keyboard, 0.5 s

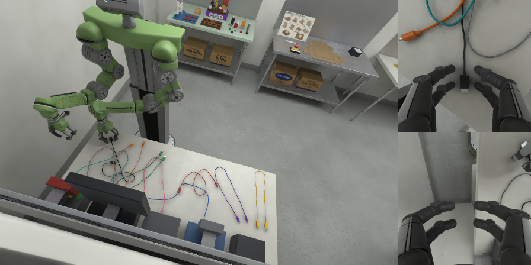R -659 994 607, -1 100 -5, 97 0 -24, 30, tips 18 -23 131, 18 23 130, -18 23 130, -18 -23 130. L -452 1100 671, 11 97 -23, -90 0 -43, 34, tips 19 25 147, 18 -25 147, -18 -27 147, -18 28 147. Base. Camera 1124, 11 81 58, 99 -14 0

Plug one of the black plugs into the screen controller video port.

L> d4 r17 s9 i13 j6 x1 middle 0 2 0 ring 0 -3 0
